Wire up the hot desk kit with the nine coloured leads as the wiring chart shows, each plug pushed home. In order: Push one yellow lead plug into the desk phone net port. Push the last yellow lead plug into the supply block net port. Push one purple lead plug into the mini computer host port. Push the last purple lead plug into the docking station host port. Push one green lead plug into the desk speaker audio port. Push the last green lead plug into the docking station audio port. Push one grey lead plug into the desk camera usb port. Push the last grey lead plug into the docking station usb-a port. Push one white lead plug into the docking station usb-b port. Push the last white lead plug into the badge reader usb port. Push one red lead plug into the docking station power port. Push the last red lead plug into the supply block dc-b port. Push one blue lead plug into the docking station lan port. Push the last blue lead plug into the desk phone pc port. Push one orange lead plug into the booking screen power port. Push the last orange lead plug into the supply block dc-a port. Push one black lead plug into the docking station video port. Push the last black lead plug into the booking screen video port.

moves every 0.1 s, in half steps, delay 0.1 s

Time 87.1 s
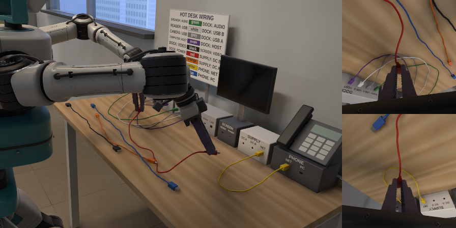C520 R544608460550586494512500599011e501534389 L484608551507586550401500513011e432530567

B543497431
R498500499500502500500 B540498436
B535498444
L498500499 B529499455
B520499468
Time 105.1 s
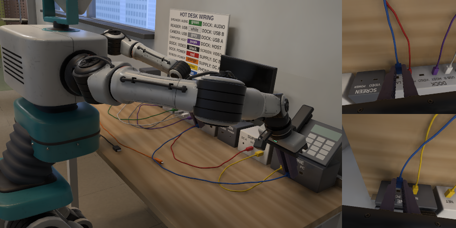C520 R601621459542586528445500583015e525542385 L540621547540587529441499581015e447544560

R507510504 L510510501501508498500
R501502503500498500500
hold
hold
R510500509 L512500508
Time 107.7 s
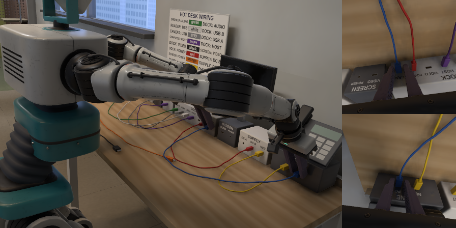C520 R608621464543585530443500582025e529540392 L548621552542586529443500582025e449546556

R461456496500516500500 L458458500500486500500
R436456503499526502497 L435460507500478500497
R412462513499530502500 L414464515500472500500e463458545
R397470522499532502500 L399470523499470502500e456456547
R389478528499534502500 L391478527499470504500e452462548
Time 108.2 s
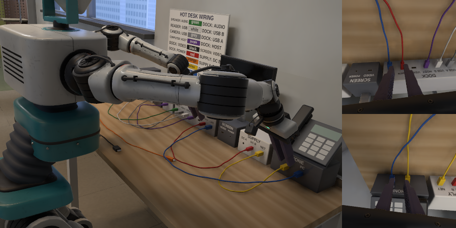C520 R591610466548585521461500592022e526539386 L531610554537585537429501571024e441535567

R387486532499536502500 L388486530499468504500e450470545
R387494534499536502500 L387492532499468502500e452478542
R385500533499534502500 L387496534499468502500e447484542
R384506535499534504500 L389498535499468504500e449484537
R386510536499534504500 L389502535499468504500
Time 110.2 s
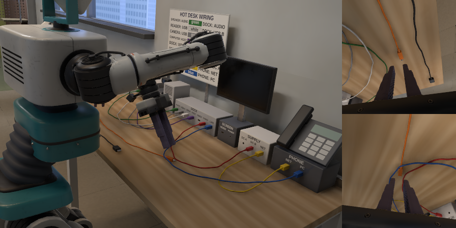C520 R507618493540587470559500581022e528531463 L425618588483587547406500466022e376536595

hold
hold
hold
R515506486500500500496 L503518490500488500500
R531512474500502500500 L505536483500478500500
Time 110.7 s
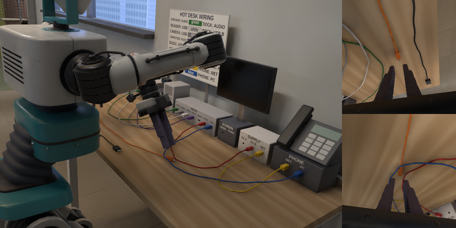C520 R509619491540586470559500581022e529531462 L424621587479587545409500458022e378537595

R537516468 L504540487500484500500
R535514469 L501536496
R533514468500502500500 L500528500
R532516470 L501520498
R520524481 L501510498
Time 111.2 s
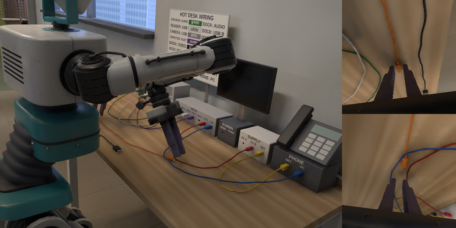C520 R518623483540587470561500580018e533533450 L424629586477586544411500454022e384542596

R506532494 L500506500
R500530500
R499522504
R492512512
R485502521
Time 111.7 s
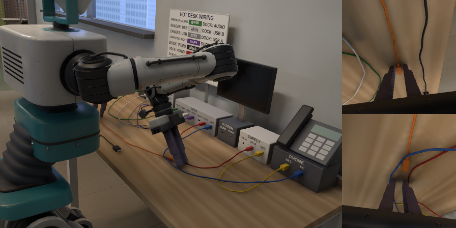C520 R518630484540587470561500580018e533537452 L425630586477587544411500454022e384542596

R482498524
R481500521
R480502519
R480500517
R481498515
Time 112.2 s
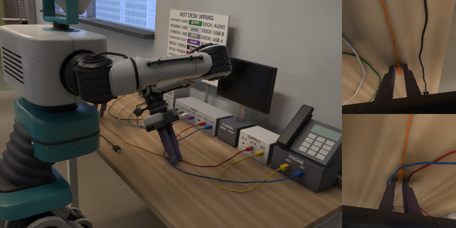C520 R513630489540587469561500580018e531538459 L425630586477587544411500454022e384542596

R481500513
R484500512
R486500512
R486500510
R489500509
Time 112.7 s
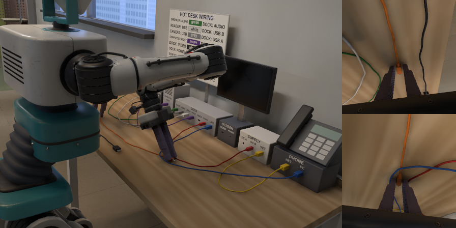C520 R508630493540587470561500580018e529539464 L425630586477587544411500454022e384542596

R492500504
hold
hold
R500500500500500500482 L500500500500500500478
hold
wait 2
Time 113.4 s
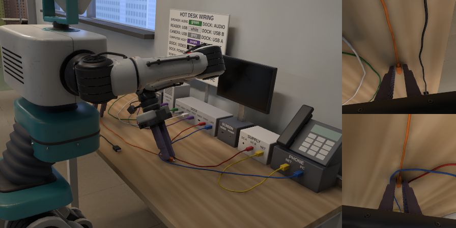C520 R508630493540587470561500580011e528539465 L425630586477587544411500454012e384542596

hold
hold
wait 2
R501482504500498500500 L504482499e500484500
R502462507500494500500 L513460500500504500500
R504450508500486500500 L524440497500510500500
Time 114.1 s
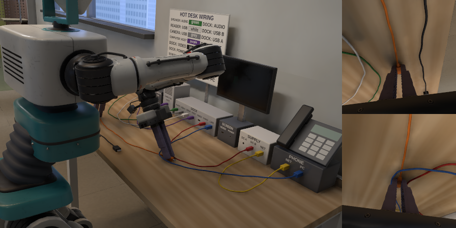C520 R508627494540587470559500580011e528537464 L425627586477587544411500454011e384539596

R507448511500478500500 L535430494500516500500
R509446511500474500500 L552430487500522500500
R513448512500472500500e500458481 L569436481500524500500e548458488
R519450512498470499500 L580454477502524501500
R526454512498470499500 L590474471500524500500
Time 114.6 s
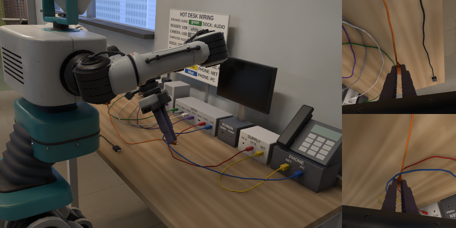C520 R510613497546587480540500592011e528526459 L439609582486587548404500471011e393530593

R536464513500470500500 L596494467500524500500
R544478514500470500500 L595506464500524500500
R551490512500470500500 L592510466501524498500e573500474
R553500510500470500500 L587508468499524497500e563498473
R553500510501470498500 L575500473499524497500
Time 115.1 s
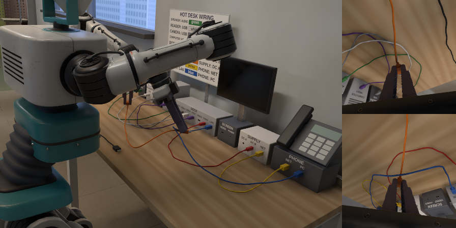C520 R522606500549587494511500599011e532523446 L465609573496586550400499493011e415529586

R551494512501470498500 L561496479501524498500
R539488510500476500500 L542494486501520498500
R525488508500484500500 L527492494500512500500
R511492505 L513494498500506500500
hold
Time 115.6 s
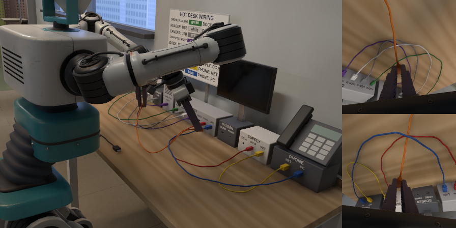C520 R532604502550587505490500599011e534523437 L478607568505586550401500510011e420529583

hold
hold
hold
B501500495
B502500482
R501500498 B504500464
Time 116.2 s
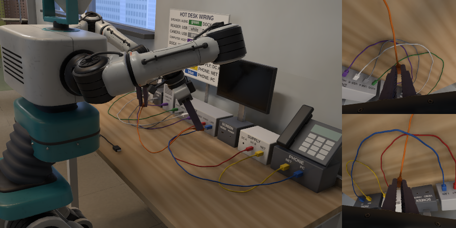C520 R533604501550586504491500600011e534523434 L479607568506586550401500512011e423529583

L503500497 B506500449
B508500442
R501500498 B508499442
B507499449
B504500462
